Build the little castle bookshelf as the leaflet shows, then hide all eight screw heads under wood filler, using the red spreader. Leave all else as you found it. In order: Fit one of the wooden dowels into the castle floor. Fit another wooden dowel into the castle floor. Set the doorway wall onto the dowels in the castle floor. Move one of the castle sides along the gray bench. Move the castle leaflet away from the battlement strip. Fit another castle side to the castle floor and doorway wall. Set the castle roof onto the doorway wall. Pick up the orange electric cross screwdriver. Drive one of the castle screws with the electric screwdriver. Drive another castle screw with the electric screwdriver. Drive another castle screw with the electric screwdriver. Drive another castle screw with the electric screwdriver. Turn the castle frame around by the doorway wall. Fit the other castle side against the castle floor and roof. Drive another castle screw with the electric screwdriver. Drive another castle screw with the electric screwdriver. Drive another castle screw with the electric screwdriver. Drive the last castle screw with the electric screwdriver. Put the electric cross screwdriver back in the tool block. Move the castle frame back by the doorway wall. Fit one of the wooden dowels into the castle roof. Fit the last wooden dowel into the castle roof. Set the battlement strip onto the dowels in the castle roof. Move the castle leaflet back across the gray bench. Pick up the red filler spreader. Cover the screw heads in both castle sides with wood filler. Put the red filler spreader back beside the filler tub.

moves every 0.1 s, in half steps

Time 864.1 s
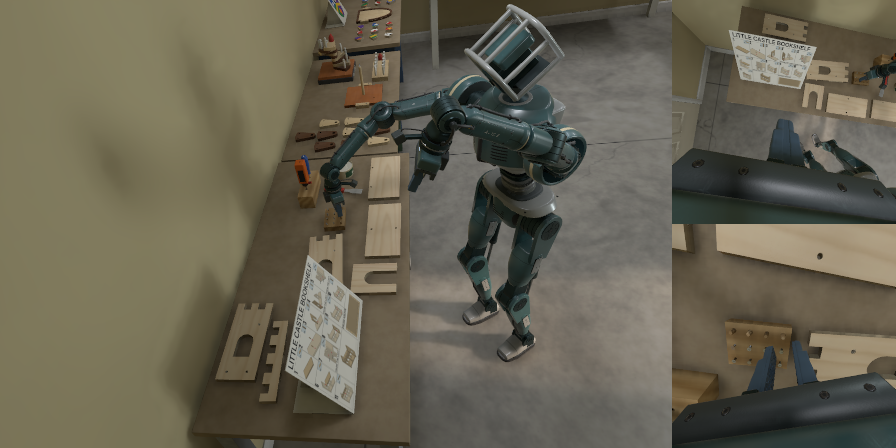C543 R444821612499600499529499404024e503736648 L512682469460591507517500599000e593675484

hold
hold
R500520500
R498540500
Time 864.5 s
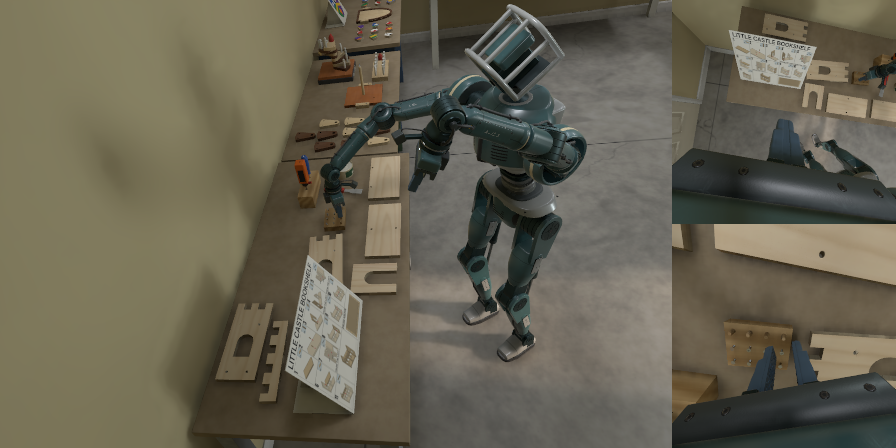C543 R444824612499600499529500404024e503737648 L512682469460591507517500599000e593675484

R498550500
R496548501
R498540500
R500528500
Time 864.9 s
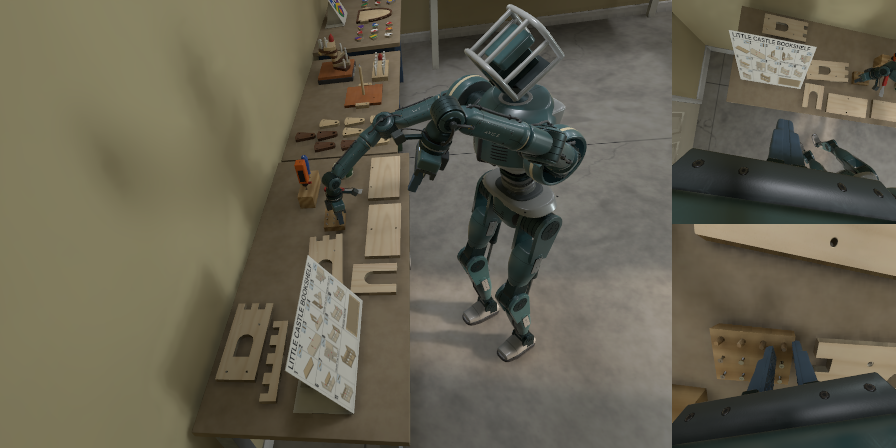C543 R443833612499600499529500404024e504744643 L512682469460591507517500599000e593675484

R500516500
R500510500
hold
R500502500
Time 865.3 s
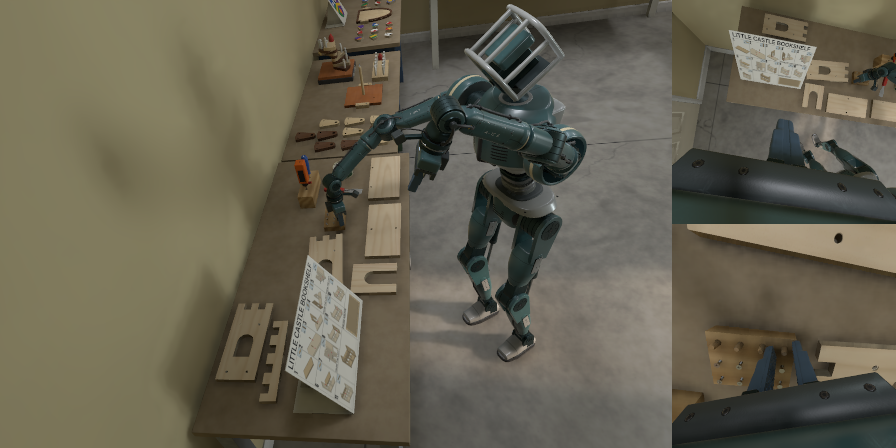C543 R443835612499600499529500404024e504746642 L512682469460591507517500599000e593675484

R500500500500500500476
hold
R500500500
hold
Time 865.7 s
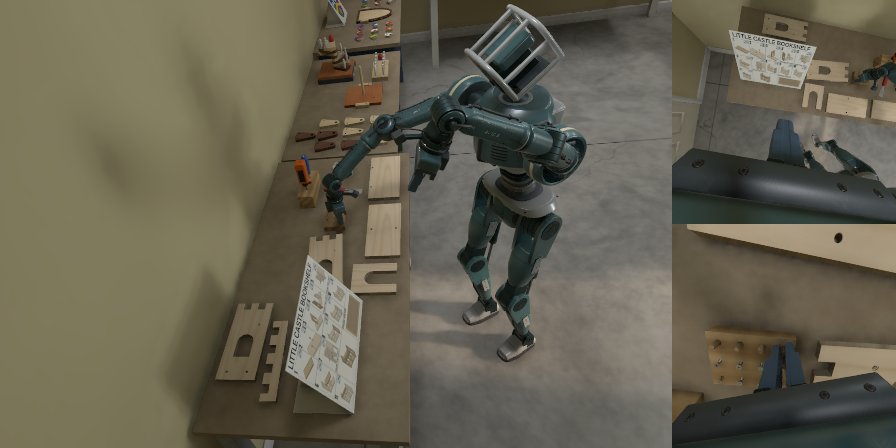C543 R443835612499600499529500404007e504746642 L512682469460591507517500599000e593675484

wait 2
R500492500
R500484500
R506470499500498500500
R515464495500494500500
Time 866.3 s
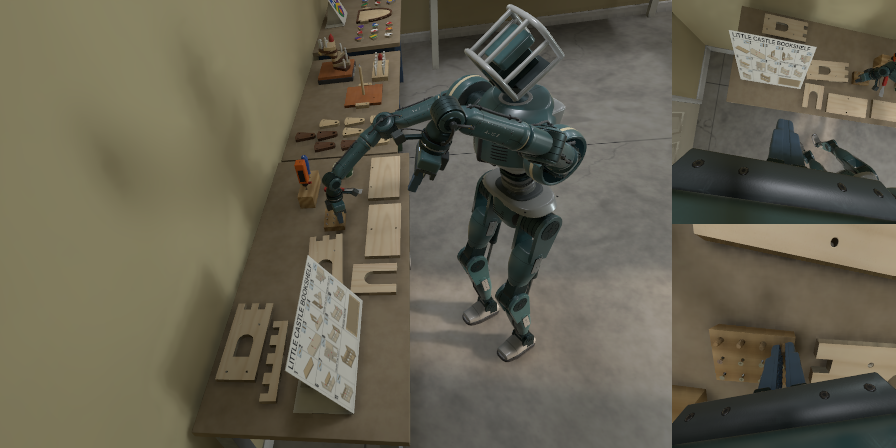C543 R444832612498600499529500404007e504744644 L512682469460591507517500599000e593675484

R539466489500486500500e498456545
R566474481500476498500e500454549
R585486473500470498500
R592496468500468498500
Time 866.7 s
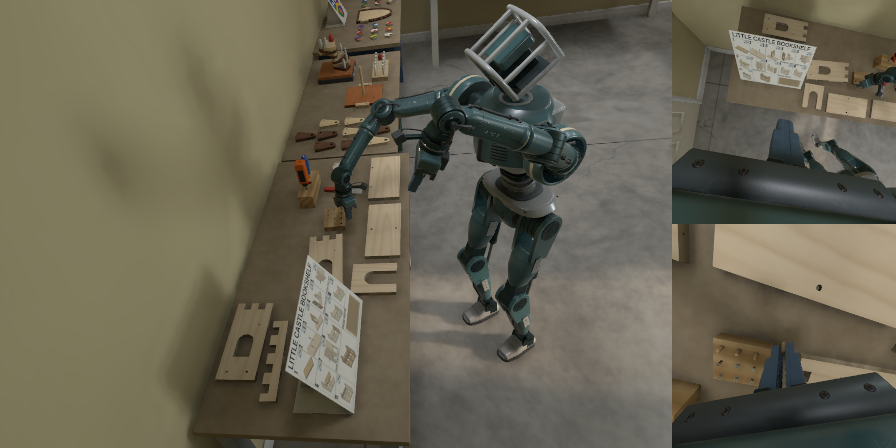C543 R456826608499600499544499410007e504735654 L512682469460591507517500599000e593675484

R591502462500468500500
R581506462500472500500
R562508471500480498500
R537506481500486498500
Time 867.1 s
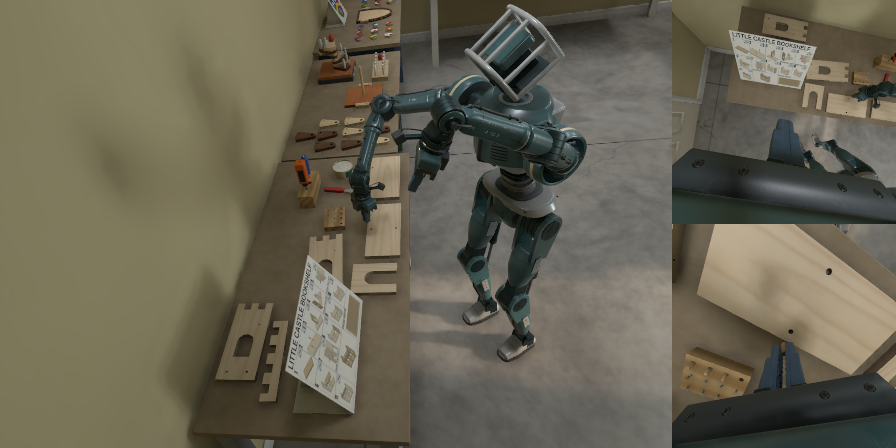C543 R473827601499600499561500421007e504733657 L512682469460591507517500599000e593675484

R517502491
R506500497
hold
R500500500
R500502500
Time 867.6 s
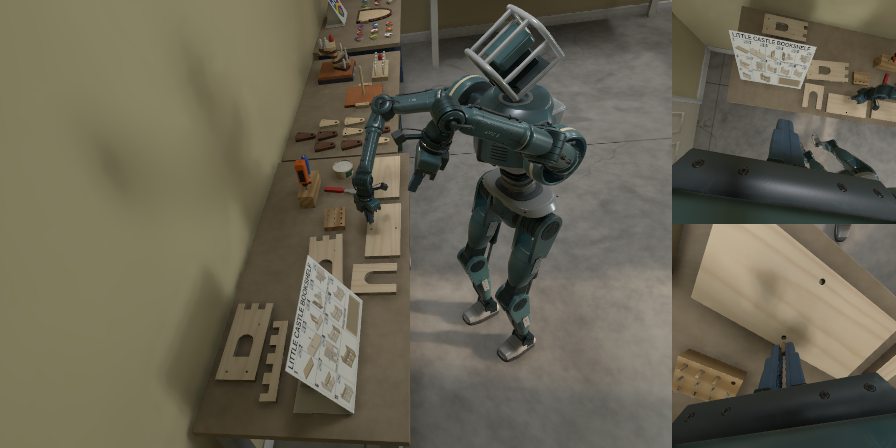C543 R475828599500600499563499422007e504733657 L512682469460591507517500599000e593675484

R500508500e499496496
R500514500
R498520500
R500526500
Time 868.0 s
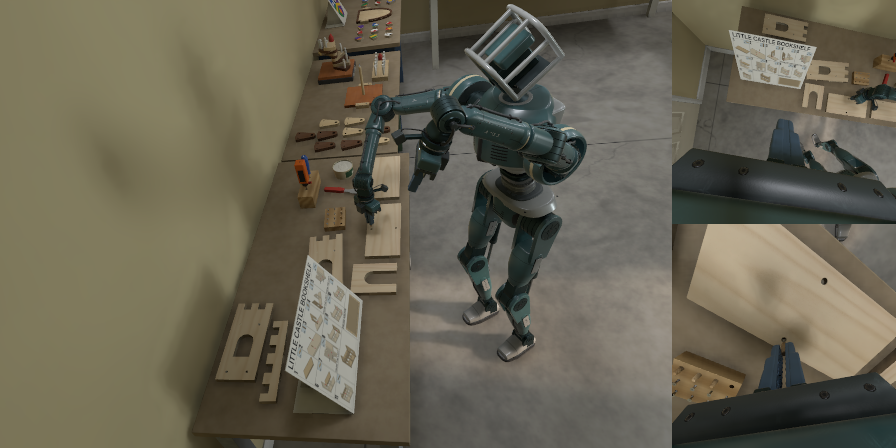C543 R475830600500600499563499422007e504734655 L512682469460591507517500599000e593674484

R500522500500500502500
R500516500
R500512500
R500510500
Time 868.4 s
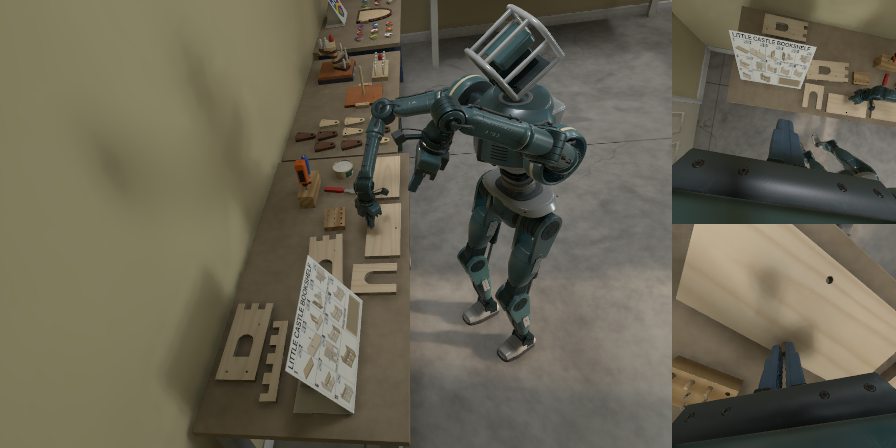C543 R475834600499600499563500422007e504736654 L512682469460591507517500599000e593674484

R498508500
hold
hold
hold
R500502500
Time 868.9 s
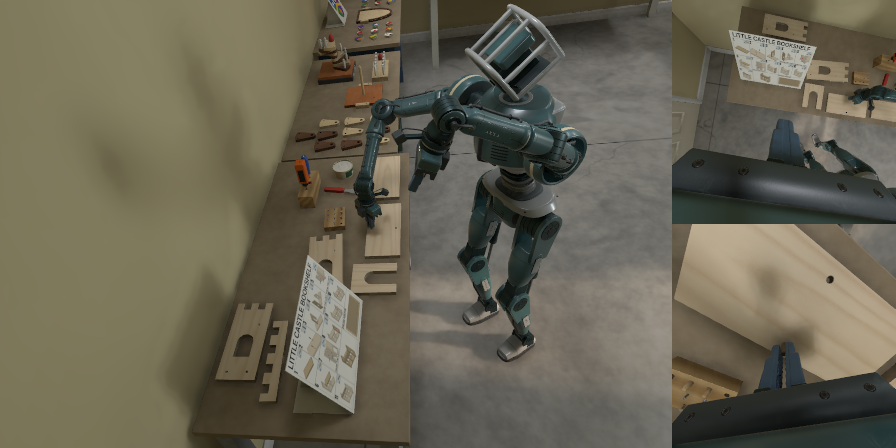C543 R475835600499600499563500422007e504737654 L512682469460591507517500599000e593674484

R498500500
R498498500500500500511
hold
hold
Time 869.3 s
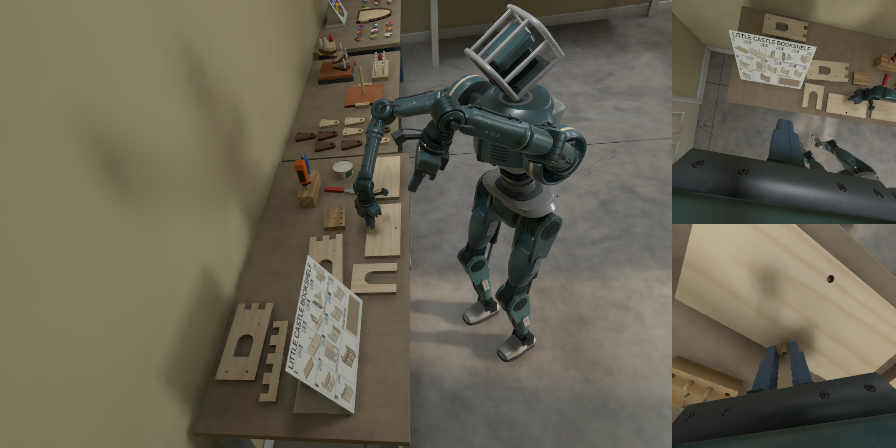C543 R475835600499600499563500422018e504736654 L512682469460591507517500599000e593674484

hold
hold
R502490500
R502482500
R500478500
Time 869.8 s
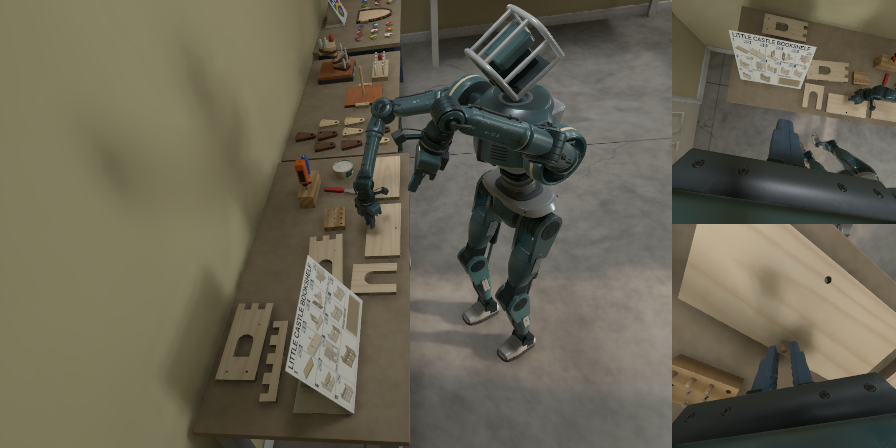C543 R475833599499600499563500422018e504735655 L512682469460591507517500599000e593674484

R500480500
R502486500
hold
R500500500
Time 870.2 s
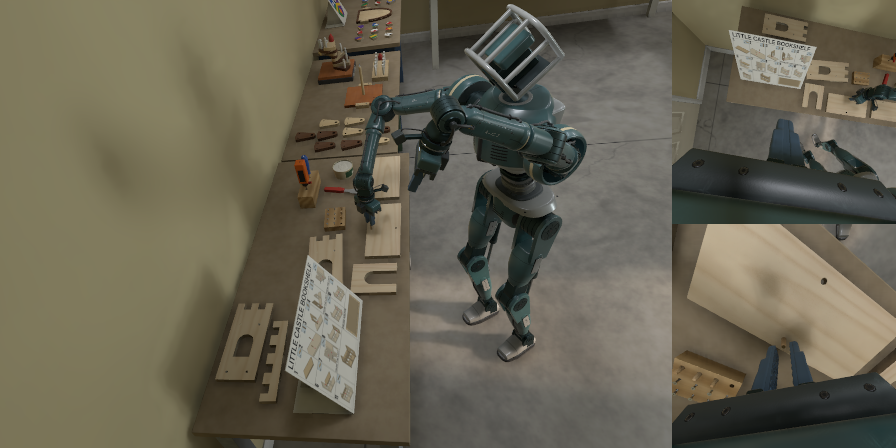C543 R476830599499600499563500422018e504734656 L512682469460591507517500599000e593674484

R500502500500500500483
hold
R500500500
hold
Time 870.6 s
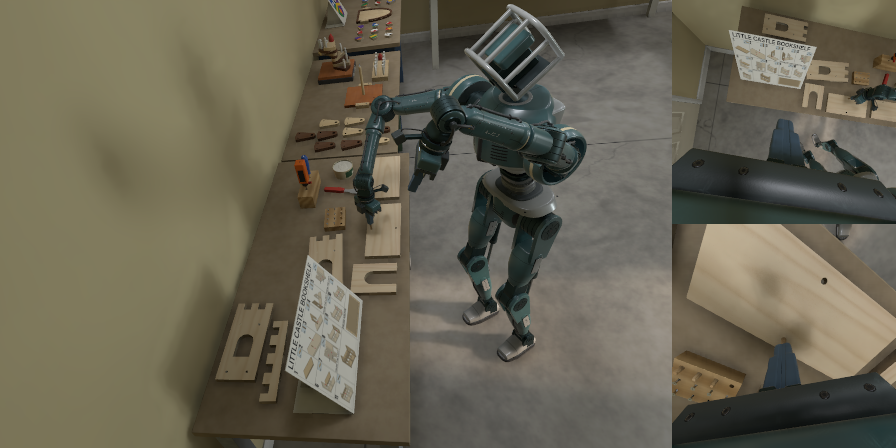C543 R476830599499600499563500422000e504734656 L512682469460591507517500599000e593674484

R500502500
R500510500
R500520500
R500524500
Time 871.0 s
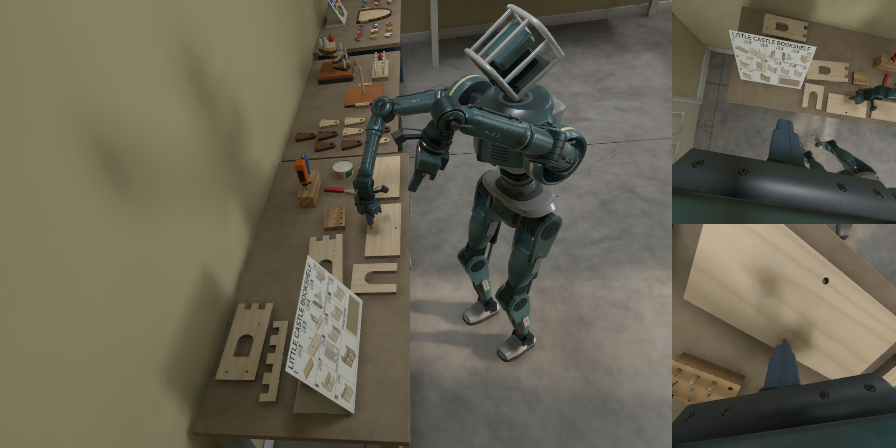C543 R475832599499600499563500422000e504735655 L512682469460591507517500599000e593674484

R500524500
R500528500
R500532500e497512484
R500532500
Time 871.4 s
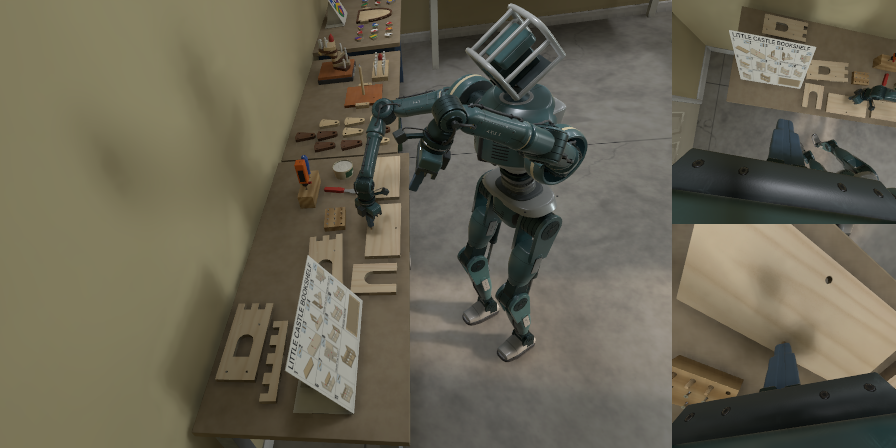C543 R475834599498600499563500422000e504736654 L513682469459591507517500599000e593674484

R500532500
hold
hold
R500524500
R500516500
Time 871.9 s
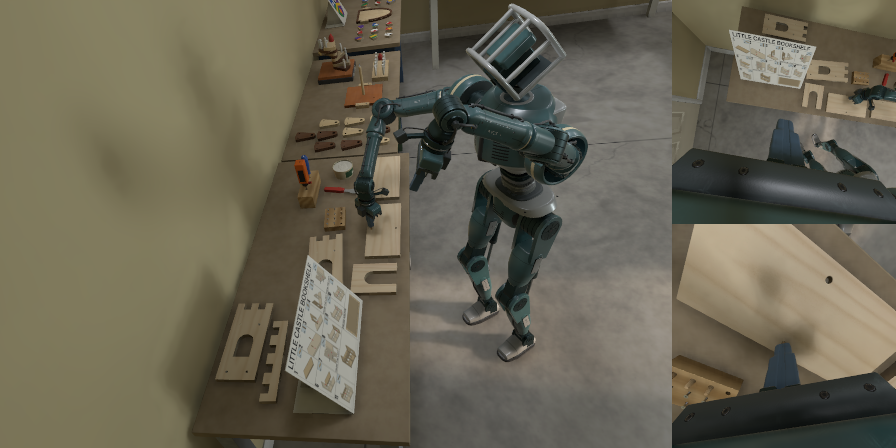C543 R475834599499600499563500422000e504736654 L513682469459591507517500599000e593675484

R500498500
R496478503500500498524
R481464519498506500500
R466462540498512500500
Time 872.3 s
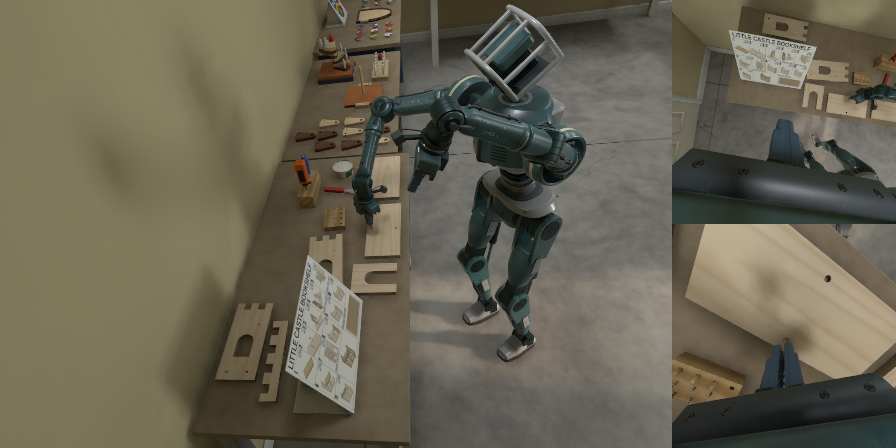C543 R474830601499600499562500421009e504734656 L512683469460591507517500599000e593675484

R449472559500518500500
R434482574500524500500e509488529
R427484583500528500500
R427484583500528500500
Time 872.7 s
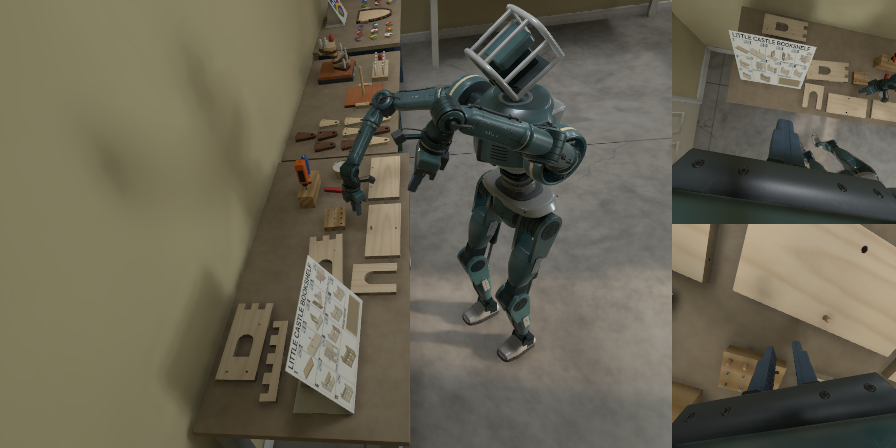C543 R461825616499600499548499412024e506732663 L512682469460591507517500599000e593674484

R429486581500526500500
R432486578500526500500
R449490559500520500500
R466494538500512502500
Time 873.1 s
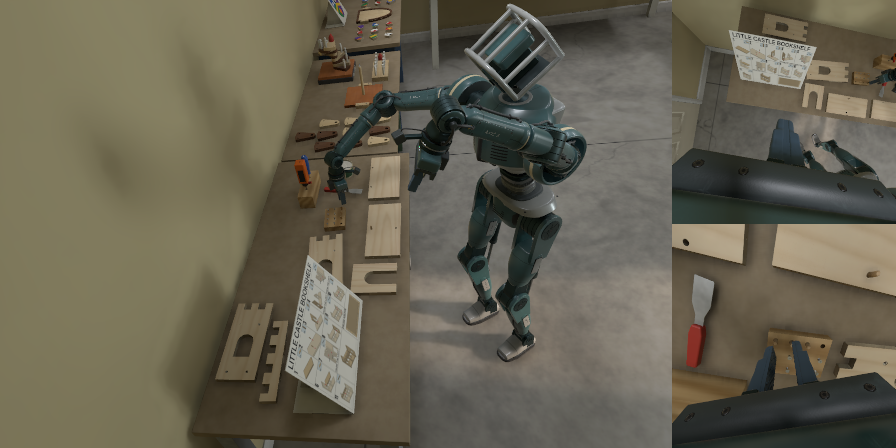C543 R447822632499600498531499405024e507734665 L512682469460591507517500599000e593674484

R485498517
R495498505502502500500
hold
hold
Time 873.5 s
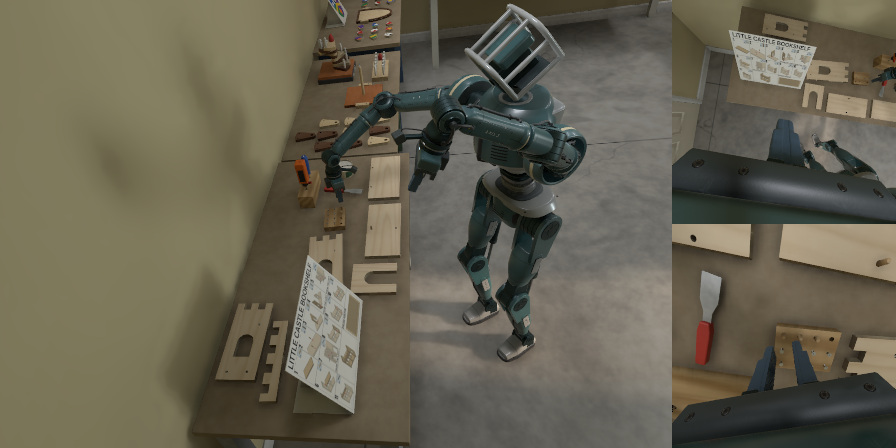C543 R445822634499600499529500404024e507735664 L512682469460591507517500599000e593674484

R498520500
R498540500
R500552500e499526480
R500548500e499526480
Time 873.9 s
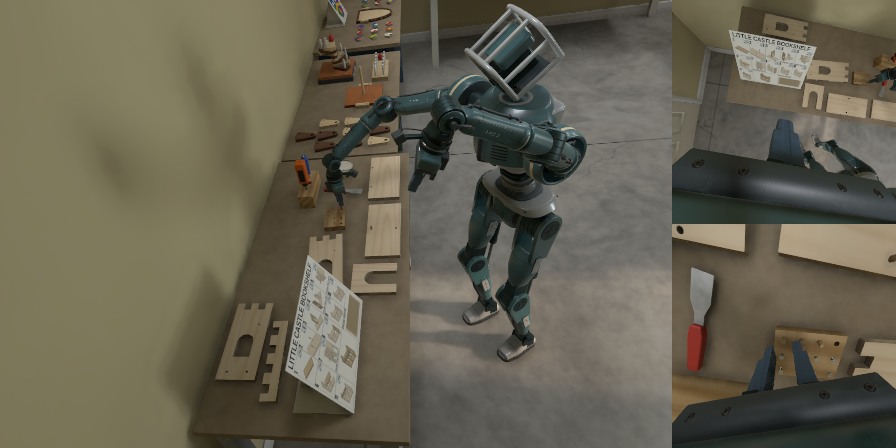C543 R445828634499600499529500404024e506739661 L512682469460591507517500599000e593674484

R500538500e499522482
R500528500e500516486
R498518500
R500512500
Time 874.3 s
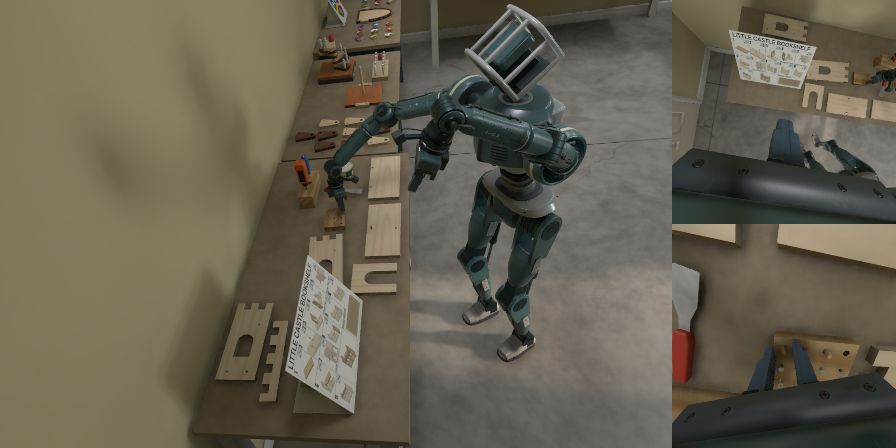C543 R445835635499600499529500404024e506743657 L512682469460591507517500599000e593675484

hold
hold
R500500500500500500476
hold
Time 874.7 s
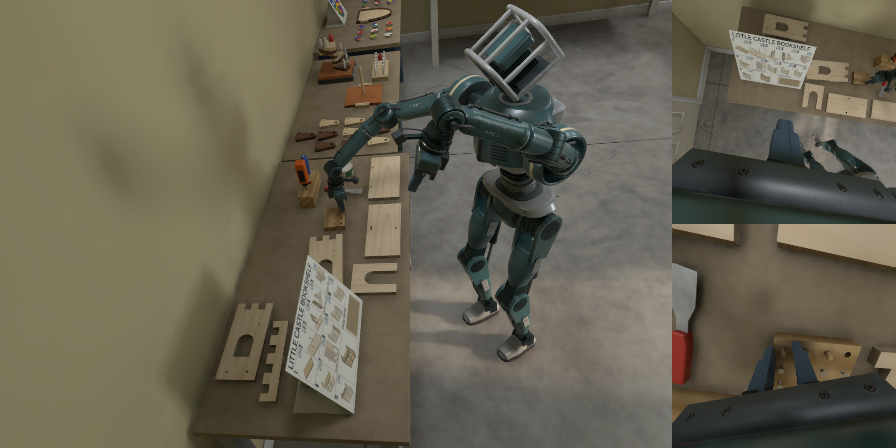C543 R445836635499600500529500404022e506743657 L512682469460591507517500599000e593675484

R500500500
hold
hold
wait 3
R500492500
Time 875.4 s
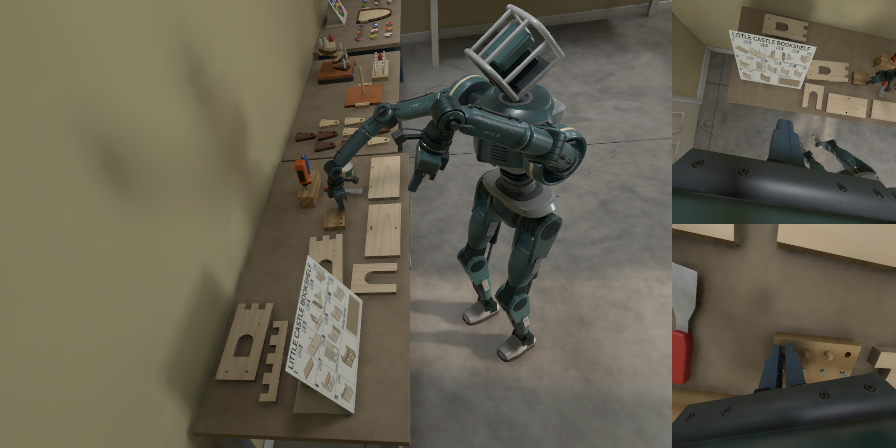C543 R445836635499600500529500404007e506743657 L512682469460591507517500599000e593675484

R500482500
R506470497
R515462491500498500500
R534458476500492500500
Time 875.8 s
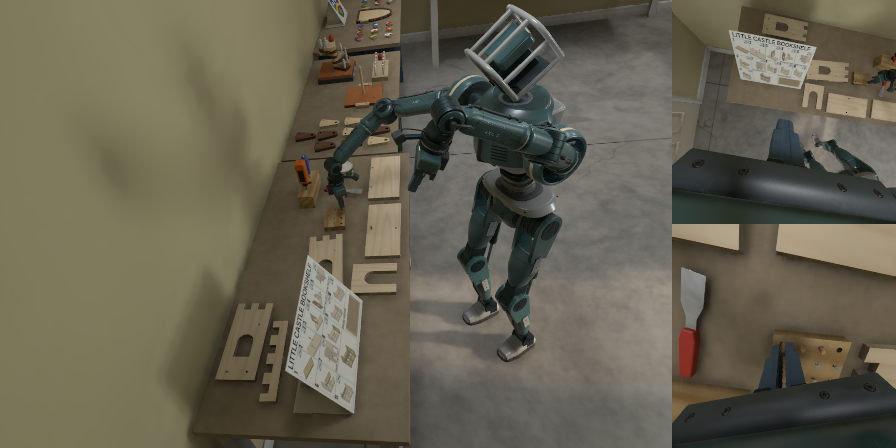C543 R446830634499600500530500404007e506739661 L512682469460591507517500599000e593675484

R556462462500488500500
R573468451500486500500e508460533
R582476445500484498500e508466525
R586482443500482498500e505478515
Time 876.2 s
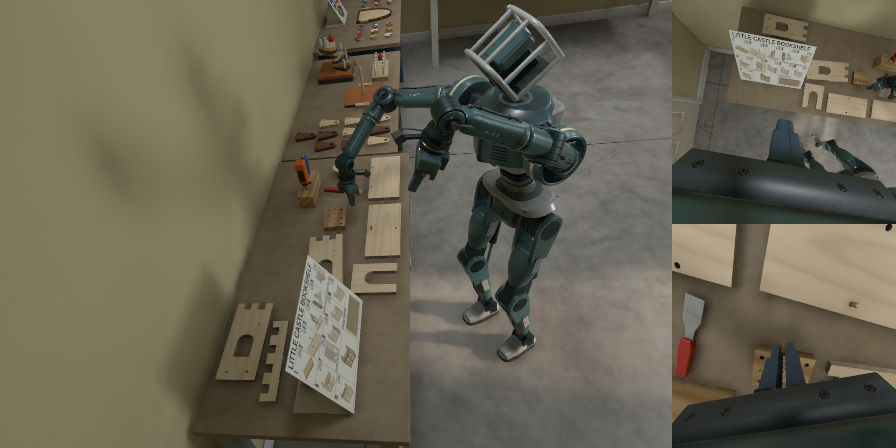C543 R460823624499600499539500408007e508730669 L512682469460591507517500599000e593675484

R586488443500482498500e504484510
R587496441500482498500e500490500
R587504441500482498500e494496487
R587514441500482498500e490502477
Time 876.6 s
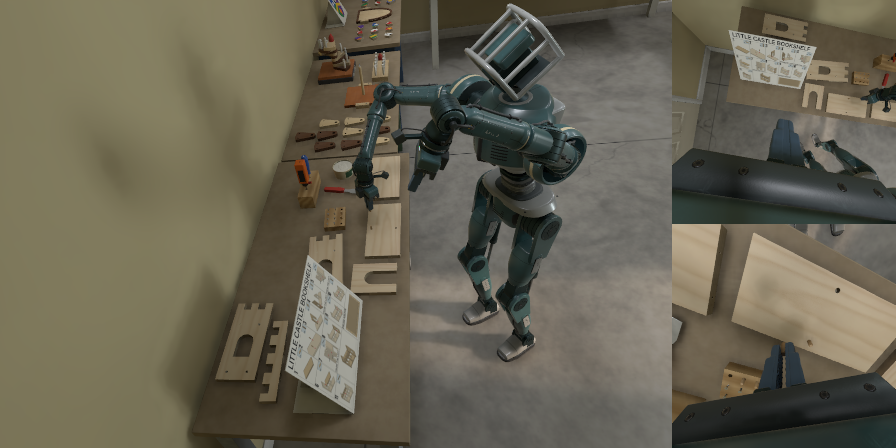C543 R479822611500600499551500414007e508728668 L512682469460591507517500599000e593674484

R584520443500484500500e489510473
R580524446500484500500e486510464
R571524451500486500500
R553520465500488498500
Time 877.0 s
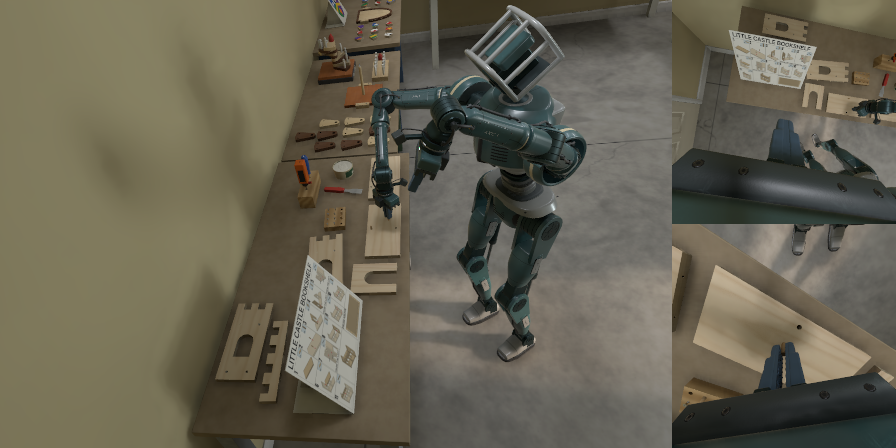C543 R496827599499600500561500421007e505730661 L512683469460591507517500599000e593675485

R534512476
R516506489500496500500
R506502497
hold
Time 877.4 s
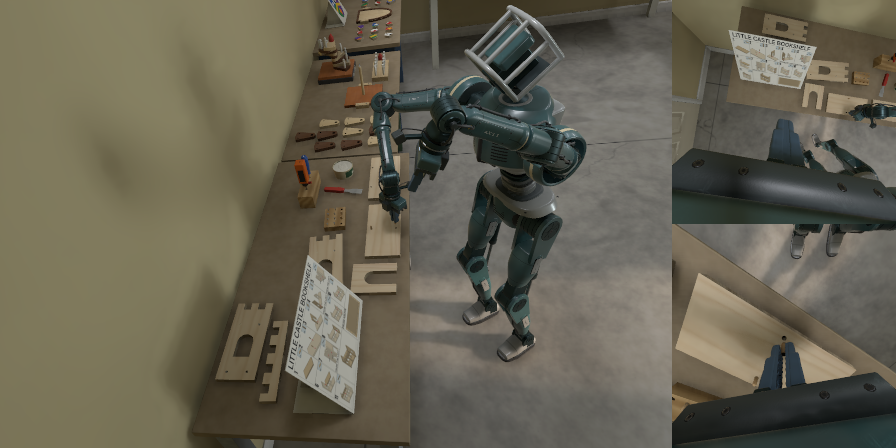C543 R501828596500600500564500423007e504731658 L512682469460591507517500599000e593675485

hold
R498506500
R498514500
R500522500
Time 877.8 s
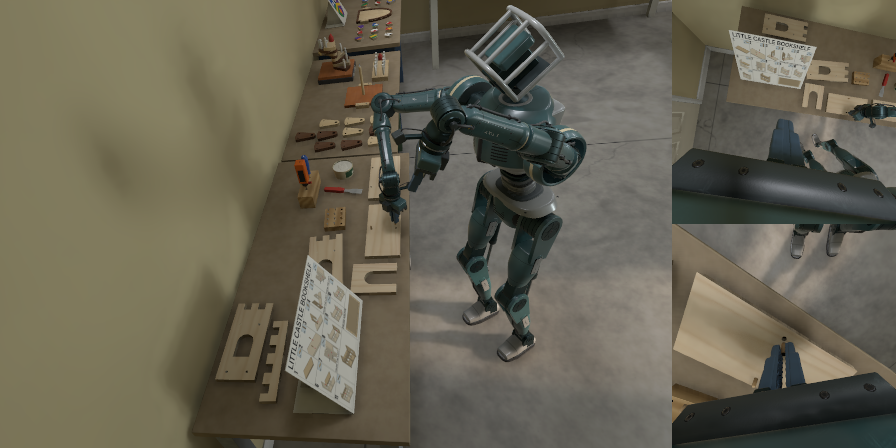C543 R501830596500600500564500423007e504732658 L512682469460591507517500599000e593675485

R500524500
R500520500
R500514500
R500512500
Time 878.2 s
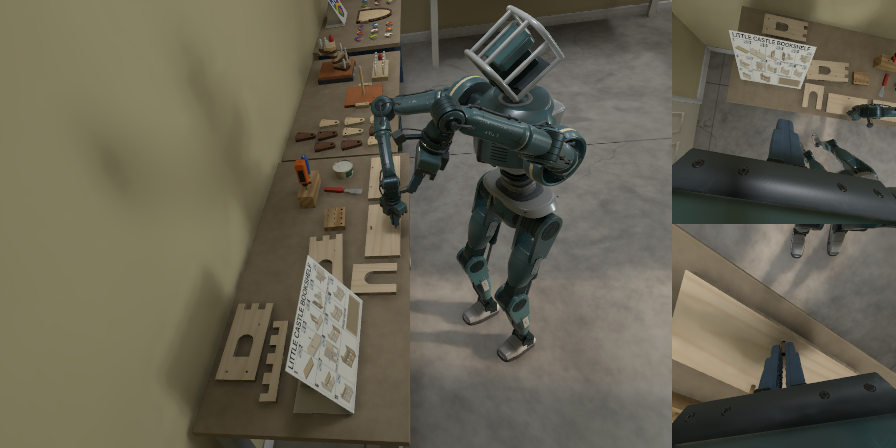C543 R501834596500600500564500423007e504735657 L512682469460591507517500599000e593675485

R500510500
R500508500
hold
R500506500
hold
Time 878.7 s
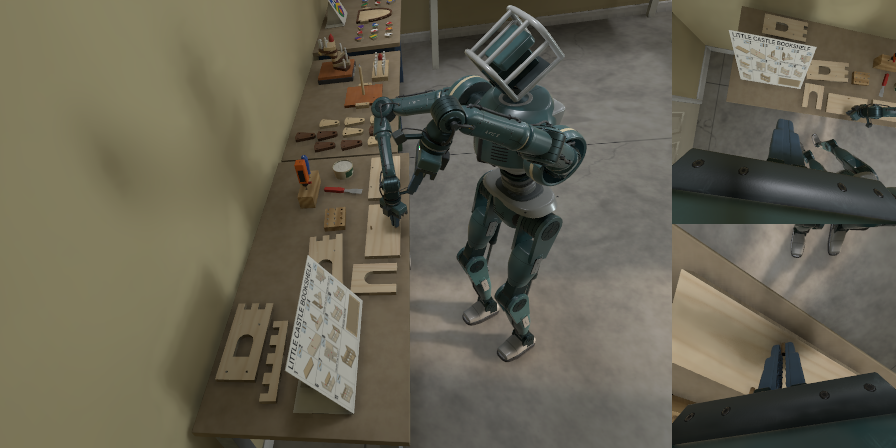C543 R501835596500600500564500423007e504736656 L512682469460591507517500599000e593675485

hold
R500504500
R500502500
R500500500
R500500500500500500511
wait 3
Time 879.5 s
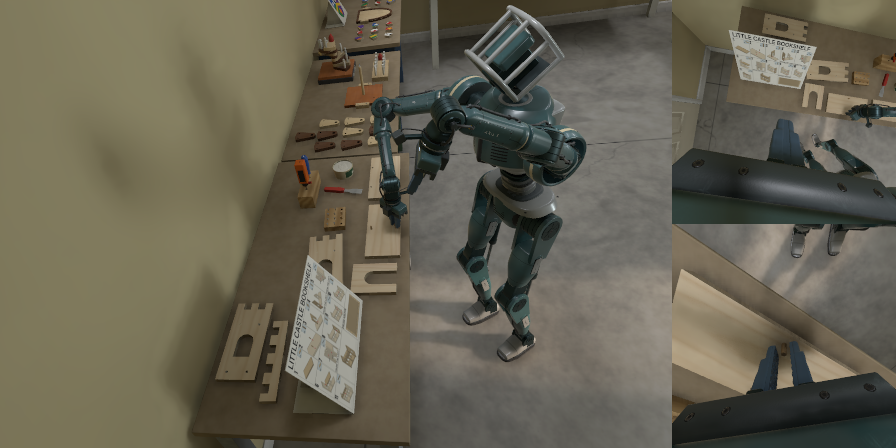C543 R501835596500600500564500423018e504736656 L512682469460591507517500599000e593675485

R500498500
R500490500
R500480500498500500500
R500476500
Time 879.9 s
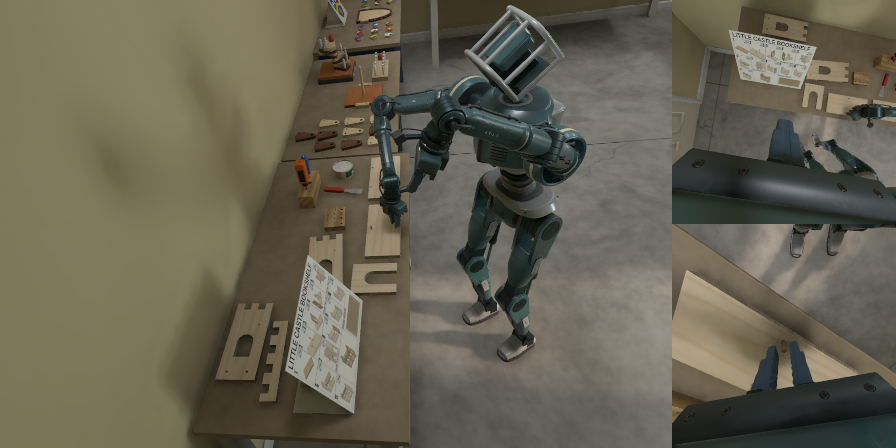C543 R501832596500600499564499423018e504735657 L512682469460591507517500599000e593675485

R500478500
R500486500
hold
hold
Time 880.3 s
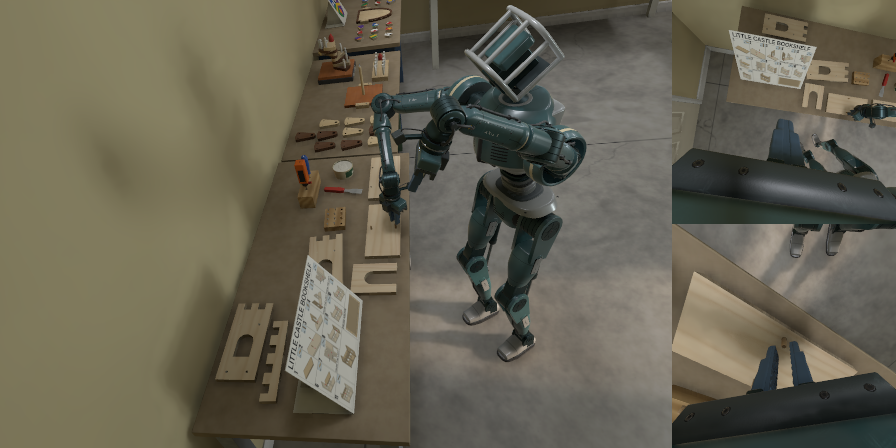C543 R501830596500600499564499423018e505733659 L512682469460591507517500599000e593675485

R500500500500500500483
hold
hold
hold
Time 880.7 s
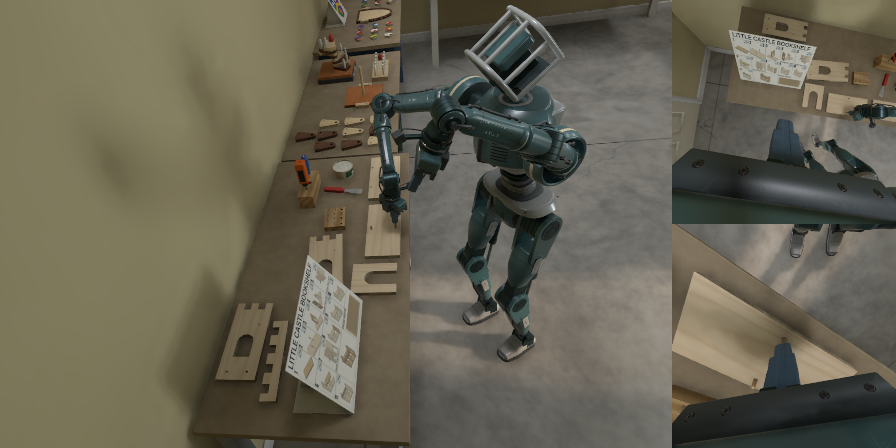C543 R501830596500600499564499423000e505733659 L512682469460591507517500599000e593675485

R500502500
R500510500
R500520500e498506490
R500524500e498508488
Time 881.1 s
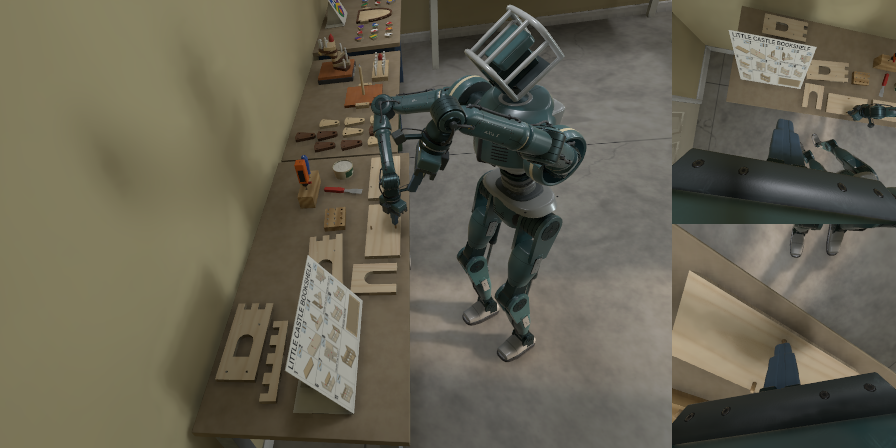C543 R501832596500600499564499423000e504734658 L512682469460591507517500599000e593675485

R502524500
R500528500
R500532500
R500530500
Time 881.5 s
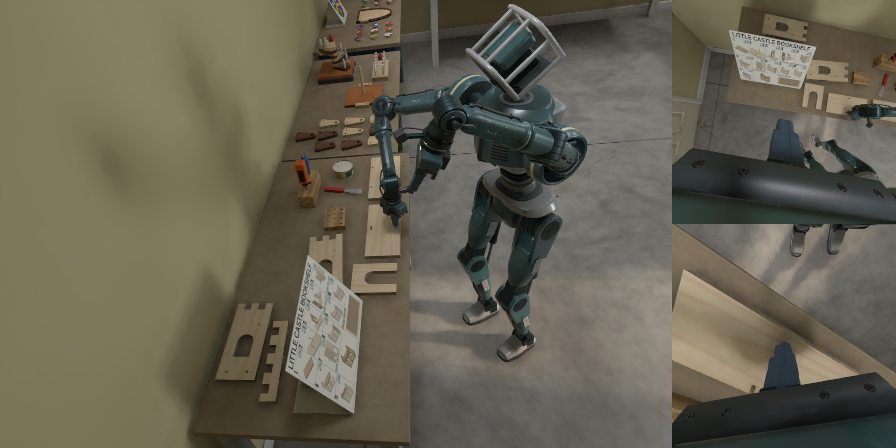C543 R501834596499600499564500423000e504735657 L513682469459591507517500599000e593675484

R500532500
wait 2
R500526500
R500516500
R500496500
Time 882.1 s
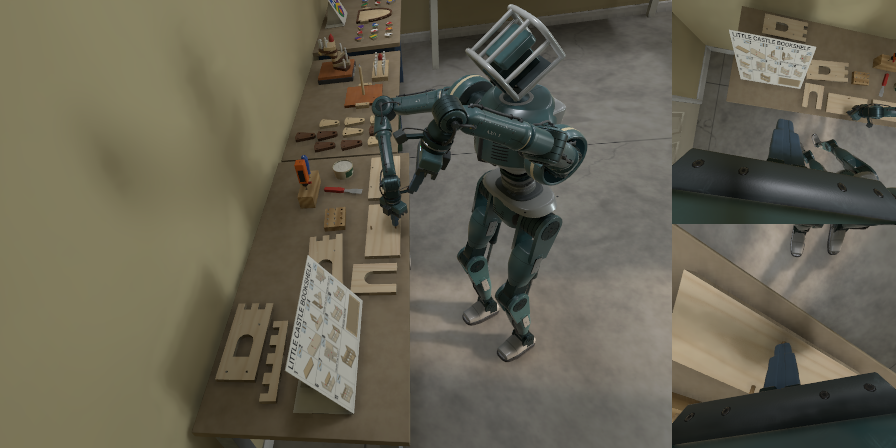C543 R501834596500600499564500423000e504735657 L512682469460591507517500599000e593675484

R498476498498498500540
R493460495494492503540
R488460492490484504540
R480468487487474504540e505480519
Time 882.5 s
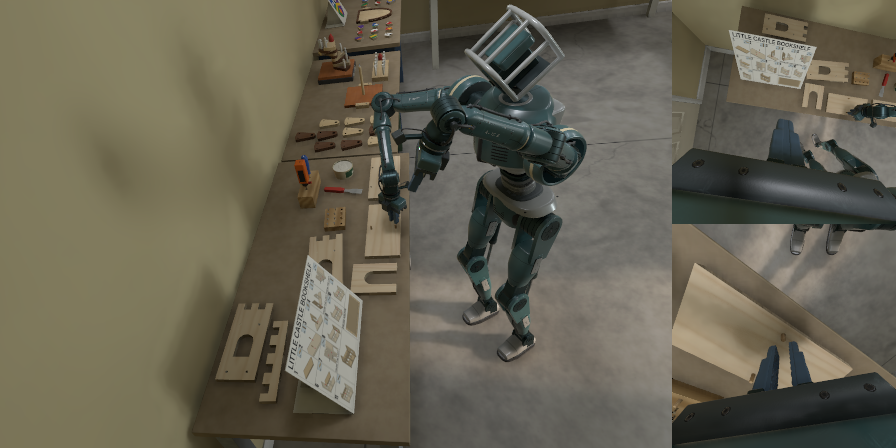C543 R500828595498600495568498427020e505732660 L512682469460591507517500599000e593675484

R475474484485468505540e505484519
R473476482483466505500e505484519
R475478484483466505500
R475476484483466505500
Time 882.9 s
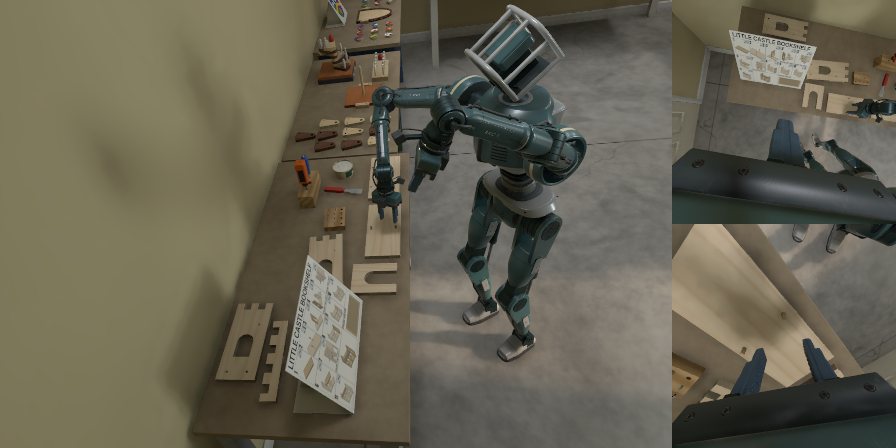C543 R494822592497598482584493447056e506729664 L512682469460591507517500599000e593675484

R475476484483466505500
R473476482481466505500
R475476484481466505500
R477476484483466505500
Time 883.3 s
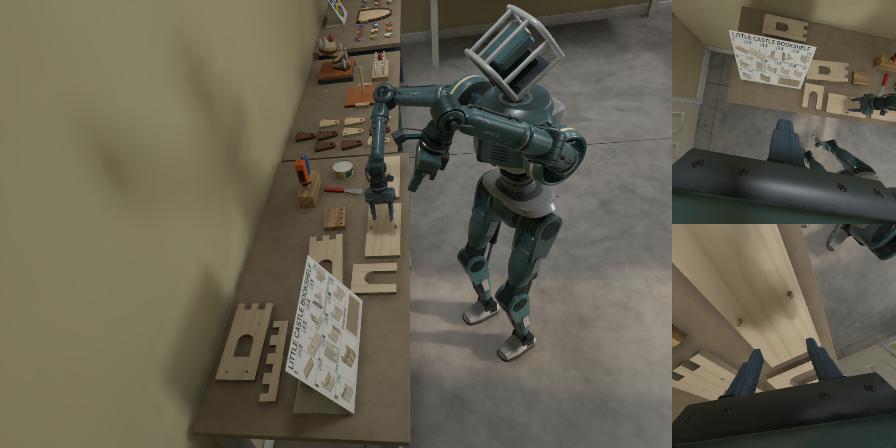C543 R488817588499595469595491470060e508729668 L512682469460591507517500599000e593675484

R477476484483466505500
R475476484483466505500
R477476484483464505500
R477476486483466505500
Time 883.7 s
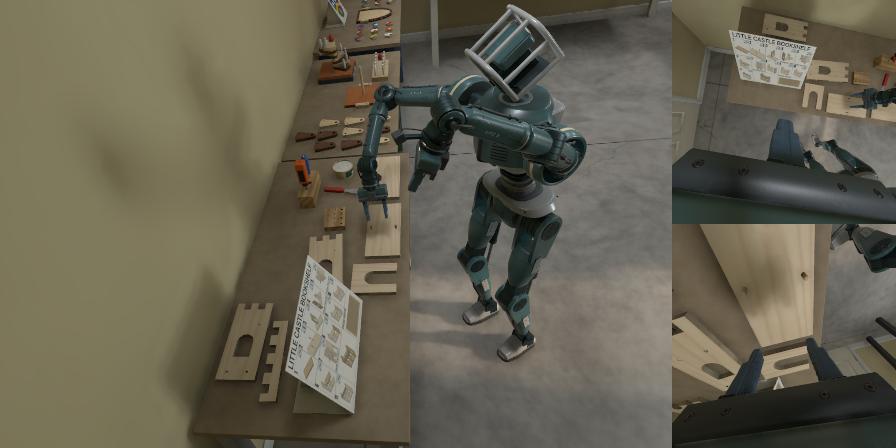C543 R483811585505590457600493496060e509730670 L512682469460591507517500599000e593675484

R480478487483470505500
R484484491487476504500
R491490493492484503500
hold
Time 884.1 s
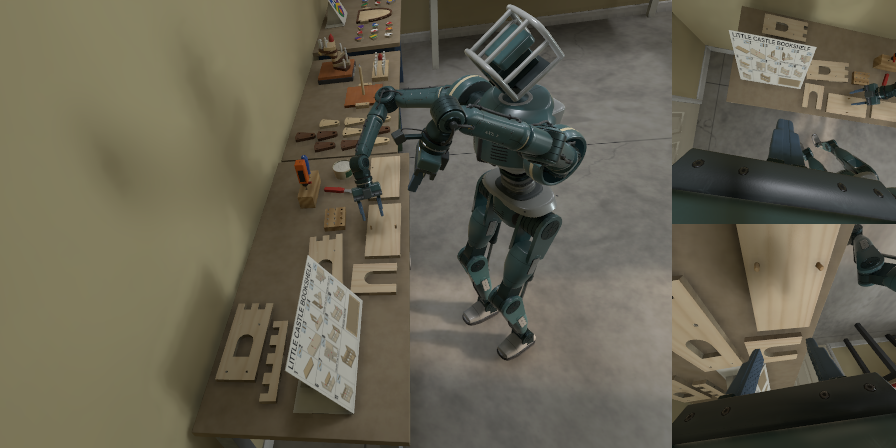C543 R480808583510586450599496514060e509733670 L512682469460591507517500599000e593675484

R500498498
R500500500500500500500
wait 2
B500501501
B507504508
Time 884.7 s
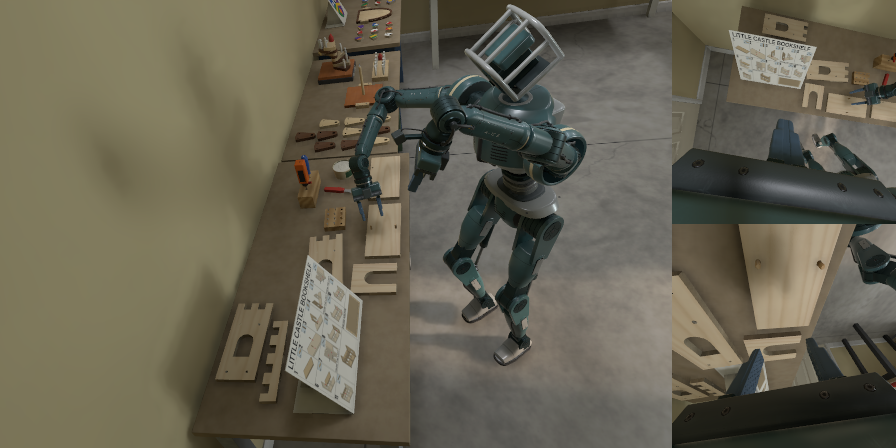C543 R480807583511586450599497515060e509733670 L512682469460591507517500599000e593675484

B519512521
B532520536
B542527547
R499502494 B547531553
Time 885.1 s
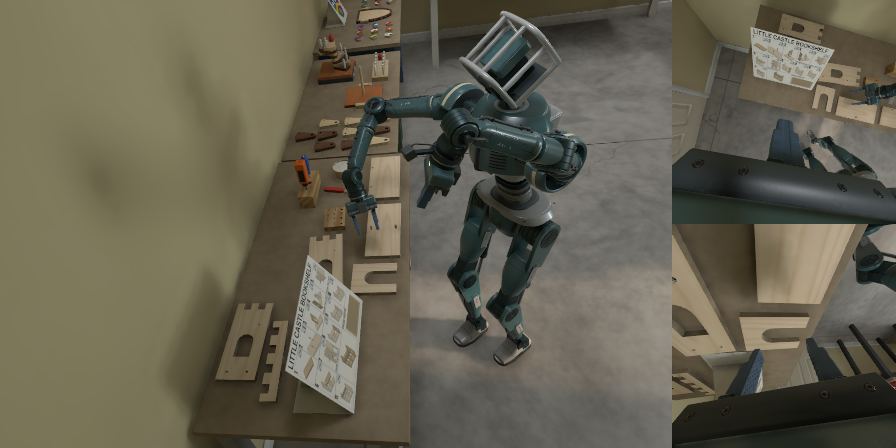C543 R473807558515586451597497524060e494733648 L516682448459591503507500600000e596675471

B547532554
B543528549
B536523540
B524515527
